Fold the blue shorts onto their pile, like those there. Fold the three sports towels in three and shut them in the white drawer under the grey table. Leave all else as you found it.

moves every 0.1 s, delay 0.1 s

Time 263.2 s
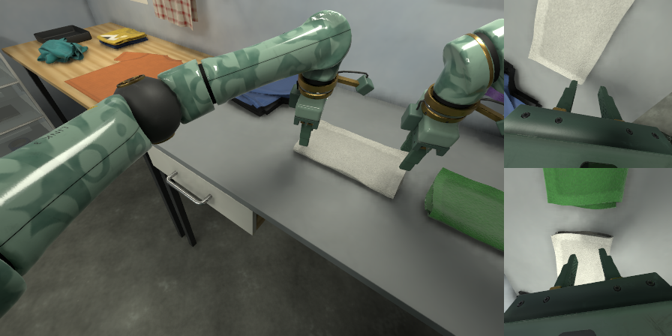C545 R578584341506599516463517409041e602524265 L532584360506598516463517409040e462545325 E522546

hold
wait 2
L479500496502502499492
L458501492504503498500
L446502491504504498500
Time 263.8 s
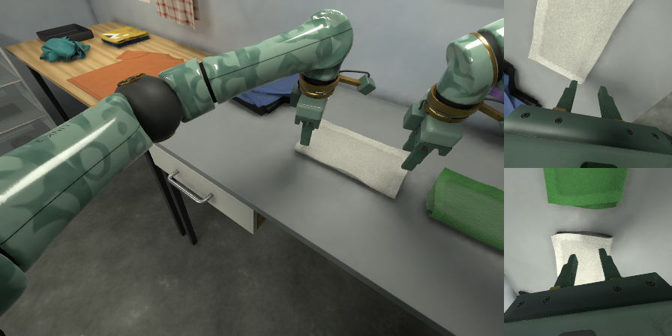C546 R579584340506599516462517409041e601524264 L530584359507598517462518409036e459545326 E522546

L447503490504504498500
L448503490504504498500
L448503490503504498500
L446502490503505499500
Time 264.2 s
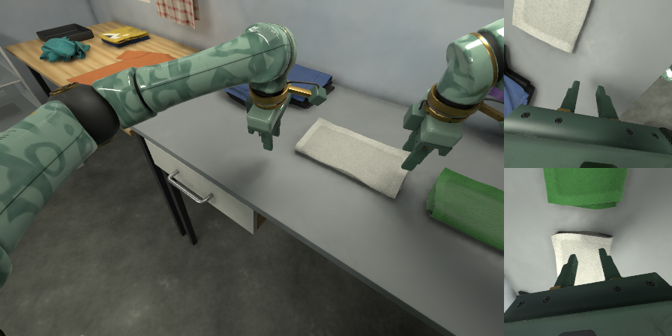C546 R579584340506599516462517409041e602524264 L509585356512596523458526413032e433549327 E522546

L447502490504505499500
L447502490504504499500
L449503490504504498500
L454510490506505496500
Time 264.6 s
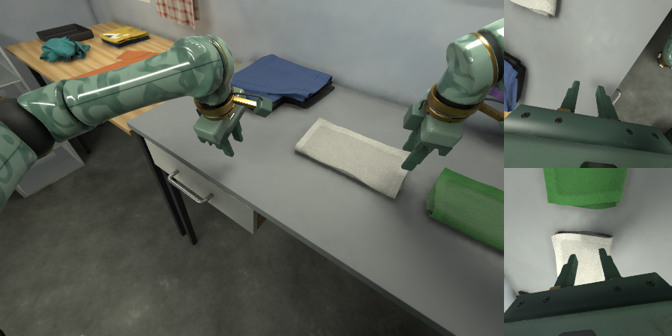C546 R579584340506599516462517409041e602524264 L490586353515595528454532417032e409551320 E522546

L460519489509505494500
L463523489511505493500
L464522489511505493500
L464521489511505493500
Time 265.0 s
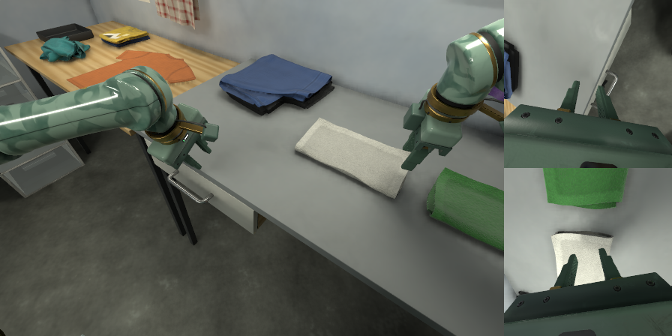C546 R579584340506599516462517409041e602524264 L470593348525589538451546426032e387552305 E522546

L465521489511505492500
L465521489511505492500
L467521490511505492500
L478524497510503492500
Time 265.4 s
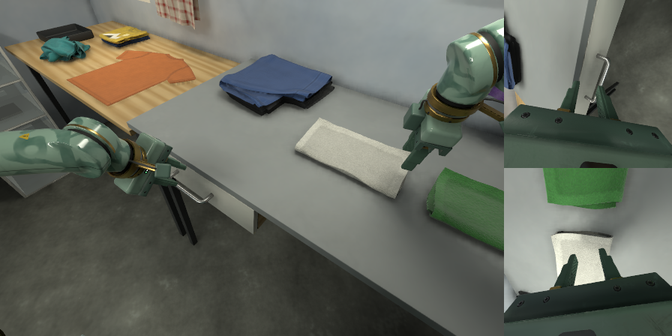C546 R579584340506599516462517409041e602524264 L455602345537579549452562437032e372540286 E522546

L490528505509501492500
L496531510509501492500
L497529509509501493500
L499517504506501496500
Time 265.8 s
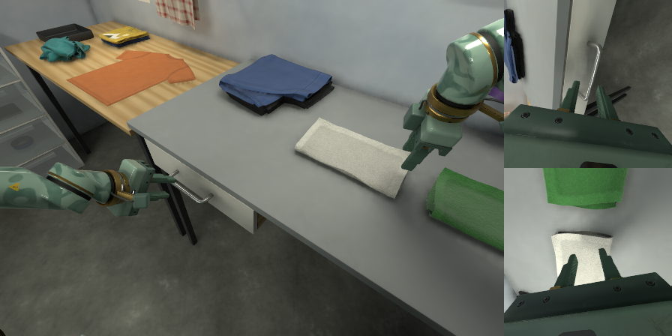C546 R579584340506599516462517409041e602524264 L448614346547567558459575448032e370538283 E522546

hold
hold
L500499500
L501500501
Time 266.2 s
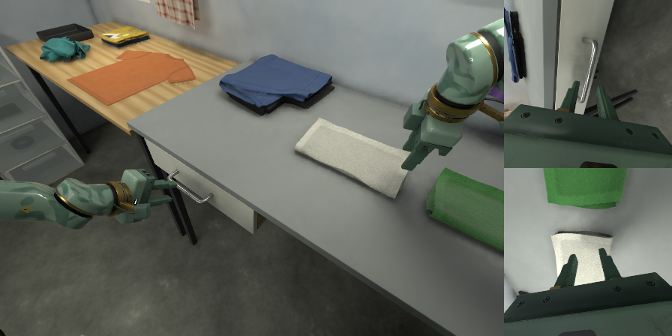C546 R579584340506599516462517409041e602524264 L448619347550562561461579452032e370541284 E522546

L504504505
L507509510
L510511512
L510511512
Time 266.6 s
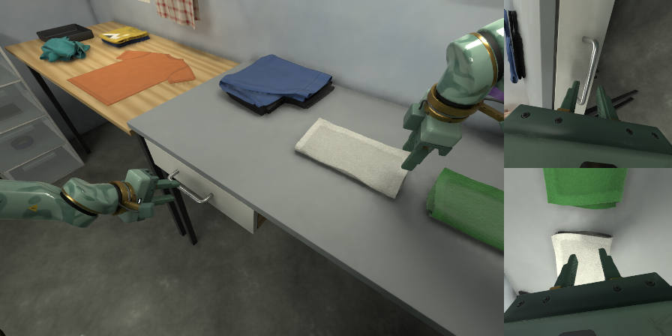C546 R579584340506599516462517409041e602524264 L450621349549562561461579452032e372544286 E522546

L510511512
L509511511
L505506507
L502502502
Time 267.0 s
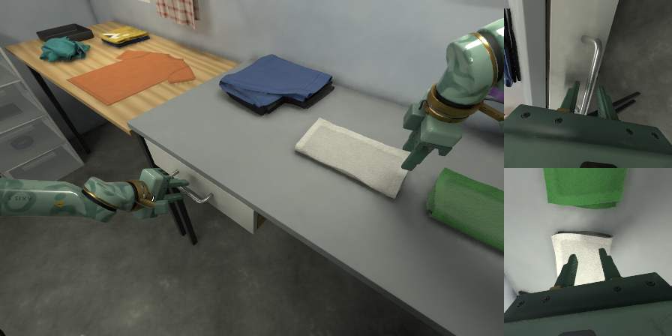C546 R579584340506599516462517409041e602524264 L453625354550562561461579452032e375551290 E522546

hold
hold
L500499500500500500468
hold
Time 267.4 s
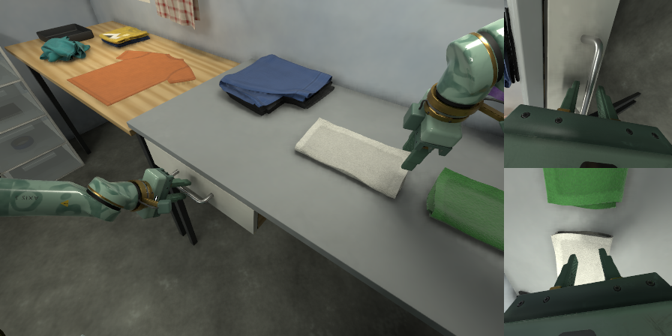C546 R579584340506599516462517409041e602524264 L454626355549562561461579452032e375552290 E522546

hold
hold
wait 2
L499499499
L498499498
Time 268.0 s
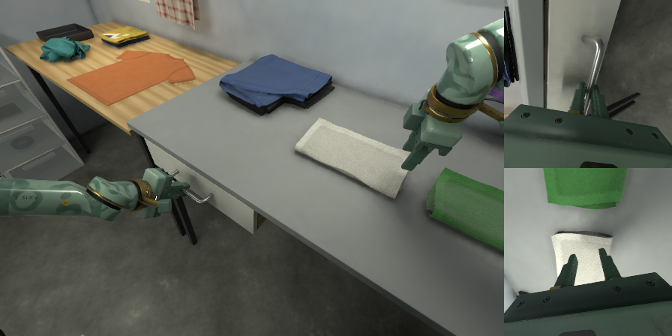C546 R579584340506599516462517409041e602524264 L455626355549562561462579451012e375552290 E522546

L497499496
L495499493
L493499490
L492499490
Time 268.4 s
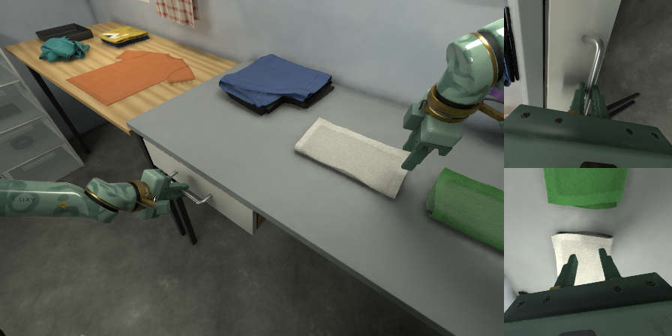C546 R579584340506599516462517409041e602524264 L454626354549562561462579451012e375551289 E522546

L492499490
L493499490
L492499490
L492499489
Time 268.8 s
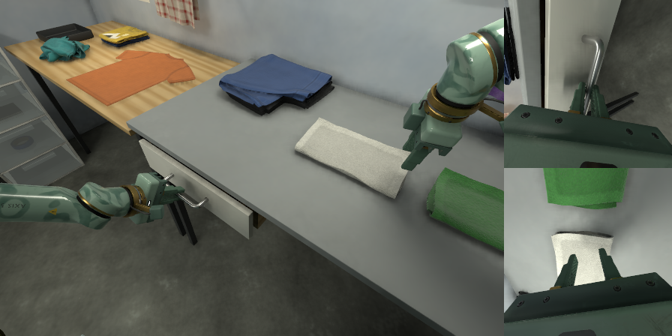C546 R579584340506599516462517409041e602524264 L451626351550561562462579452012e373549288 E522546

L488499485
L484499480
L482499477
L482499477
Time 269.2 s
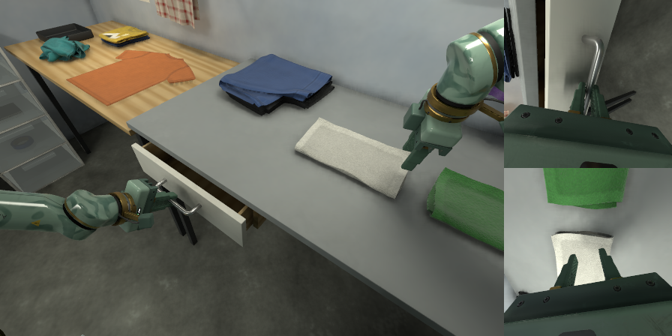C546 R579584340506599516462517409041e602524264 L447626345550561561462579452012e372545285 E522546

L482499477
L481499477
L481499476
L481499476
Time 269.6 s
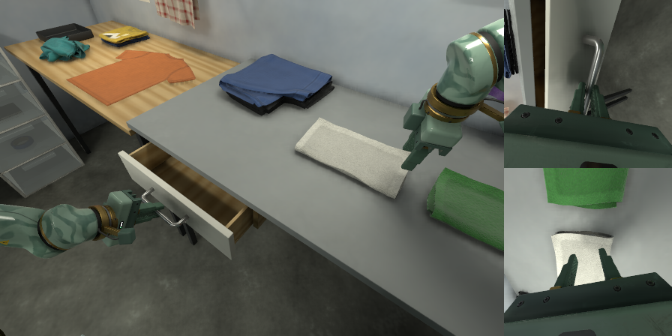C546 R579584340506599516462517409041e602524264 L440626337550561561462579452012e369539282 E522546

L482499477
L481499477
L481499477
L481499477
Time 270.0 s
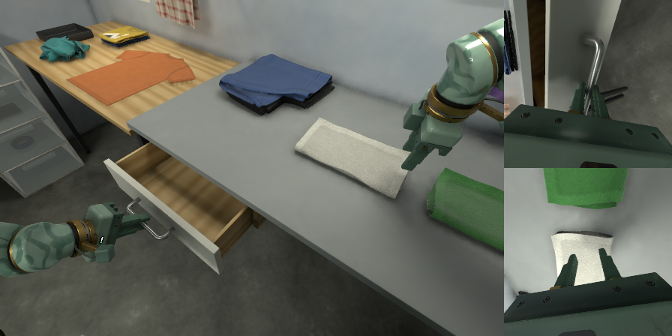C546 R579584340506599516462517409041e602524264 L434626329550561561462579452012e368533279 E522546

L481499477
L481499477
L481499477
L482499478
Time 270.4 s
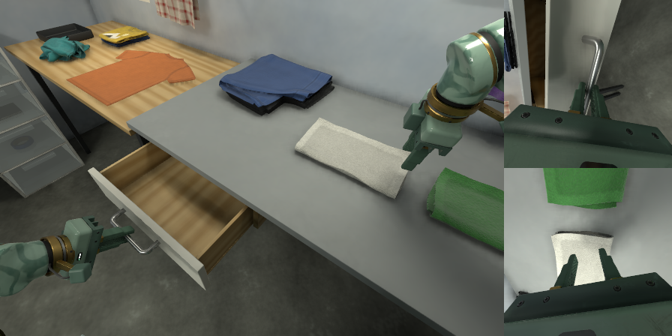C546 R579584340506599516462517409041e602524264 L428626321550561561462579452012e368528276 E522546

L488499485
hold
hold
hold
L494499494
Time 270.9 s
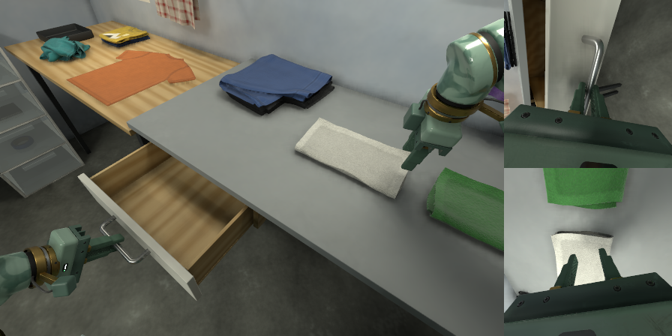C546 R579584340506599516462517409041e602524264 L424626316550561561462579452012e368526275 E522546

L491499490
L489499487
L490499488
L490499488
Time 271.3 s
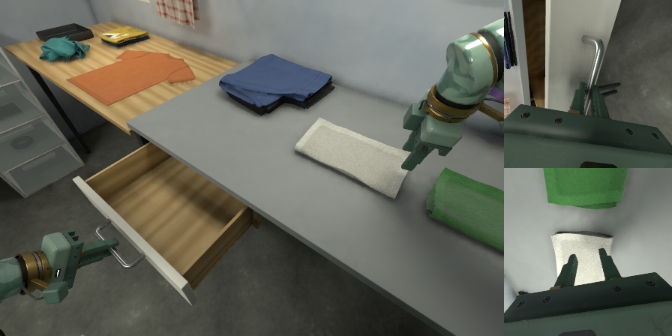C546 R579584340506599516462517409041e602524264 L421626313550561561462579452012e368525275 E522546

L489499488
L489499487
L490499488
L493498491
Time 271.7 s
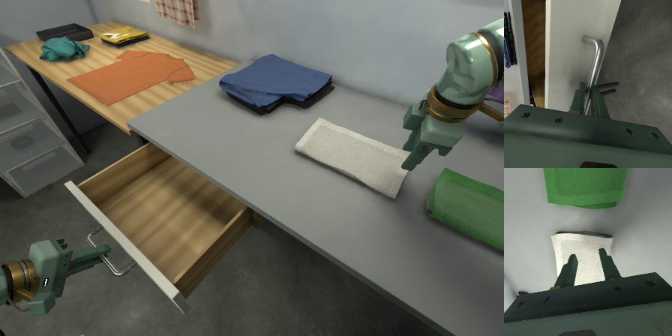C546 R579584340506599516462517409041e602524264 L418626309550561561462579452012e368524274 E522546

L495498495
hold
hold
L493499493
L490499488
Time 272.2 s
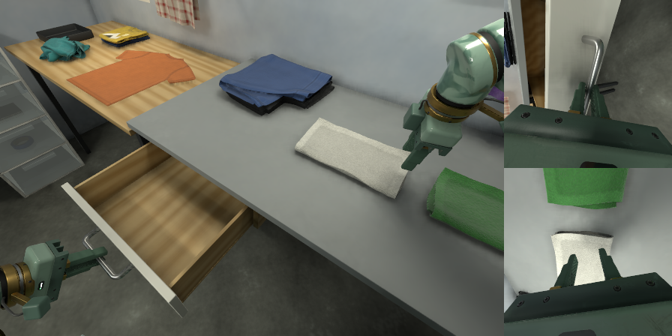C546 R579584340506599516462517409041e602524264 L417626308550561561462579452012e368523274 E522546

L487498485
L488498486
L491498490
hold
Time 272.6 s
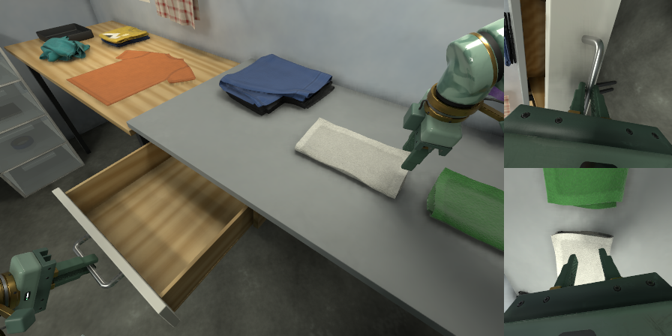C546 R579584340506599516462517409041e602524264 L414626304550561561462579452012e368522274 E522546

hold
hold
L494498493
L491498490
L489498487
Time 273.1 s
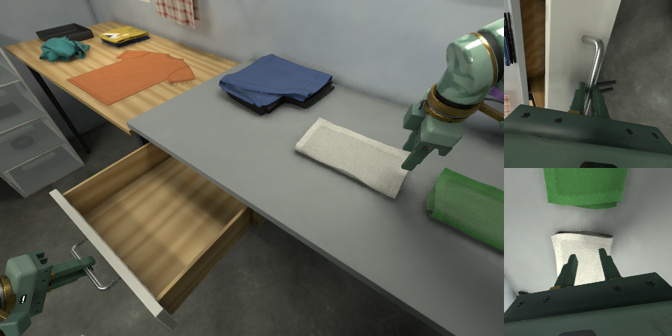C546 R579584340506599516462517409041e602524264 L413626303550561561462579452012e368522274 E522546

L490498488
L492498491
hold
hold
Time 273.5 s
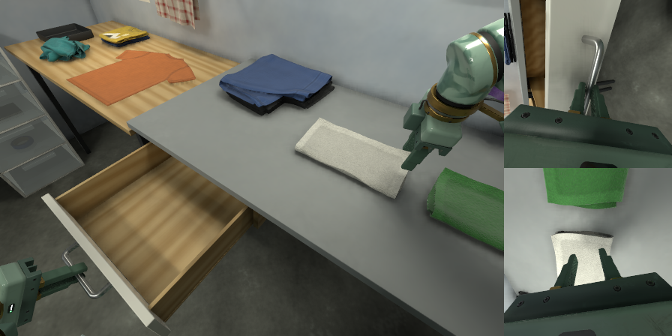C546 R579584340506599516462517409041e602524264 L410626300550561561462579452012e368522274 E522546

hold
L494498494
L491498490
L489498487
L490498488
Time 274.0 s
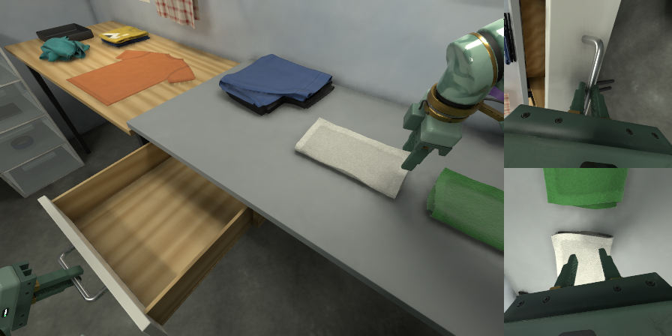C546 R579584340506599516462517409041e602524264 L409626298550561561462579452012e368522274 E522546

L492498492
L495498495
hold
hold
L497498498500500501520
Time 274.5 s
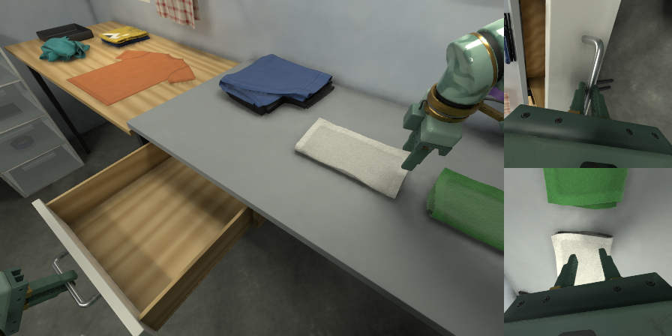C546 R579584340506599516462517409041e602524264 L407627296550561561462579452012e368522274 E522546

L498498499
L500499500
L500499501
L497494496e500495495
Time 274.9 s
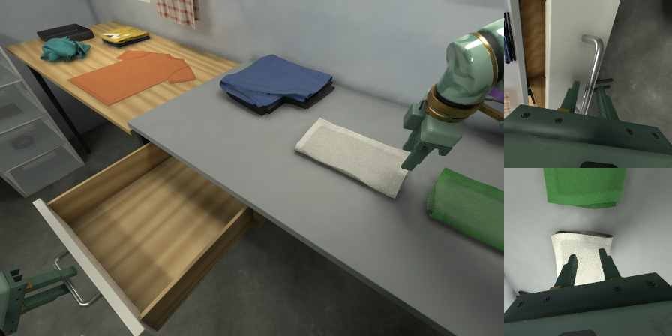C546 R579584340506599516462517409041e602524264 L407626296549562561462579452032e368521274 E522546

L493489490
L490487487
L489486488
L487478497501500499500
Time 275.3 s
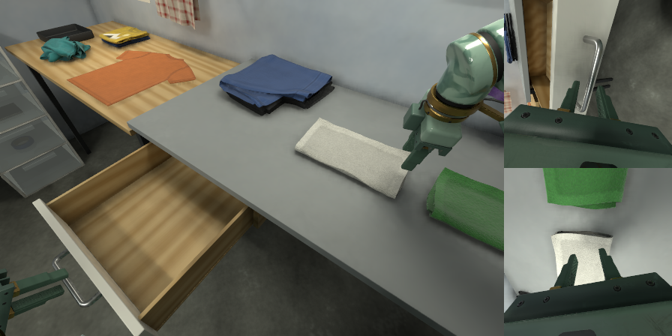C546 R579584340506599516462517409041e602524264 L404623293549562561461579452032e369518272 E522546

L485469506502501499500
L483465512502501499500
L483465513502500498500
L483465513502500498500
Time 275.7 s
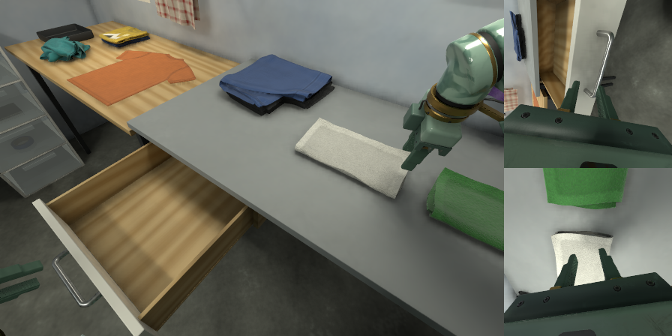C546 R579584340506599516462517409041e602524264 L398612294550560562462580453032e372506270 E522546

L484466512502500498500
L490478507502500499500
hold
hold
